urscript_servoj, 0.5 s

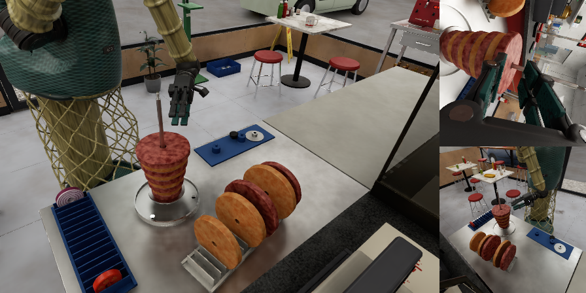R joints 131 1 27 120 -94 -90 79, 662 -215 268, 35 -87 -34, 5 -35 94, 29. Torso joints 685. Camera 1090 -871 744, -31 73 -60, 90 42 5
servoj([2.2932, 0.0248, 0.4774, 2.0992, -1.6357, -1.5720, 1.3755])
rq_move(188)
set_torso([0.685])

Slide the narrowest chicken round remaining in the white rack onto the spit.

servoj([2.3109, 0.2546, 0.5073, 1.9497, -1.6301, -1.3648, 1.2561])
rq_move(182)
